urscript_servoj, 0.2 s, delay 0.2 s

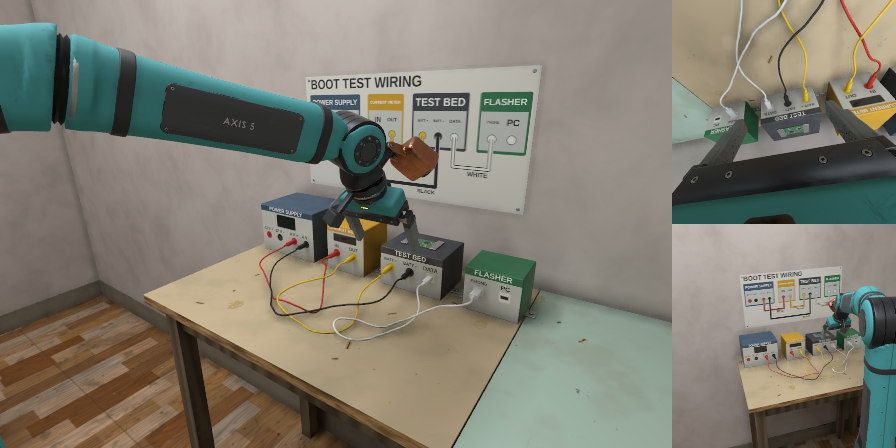R joints 20 -4 109 12 48 -24, 686 -192 160, 48 -1 -88, 3 100 0, 110. Camera 56 -534 439, 76 56 -33, 58 -81 -3
servoj([0.3505, -0.0635, 1.8962, 0.2061, 0.8381, -0.4184])
rq_move(0)

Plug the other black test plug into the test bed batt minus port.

servoj([0.3728, -0.1354, 1.8964, 0.2042, 0.9167, -0.4255])
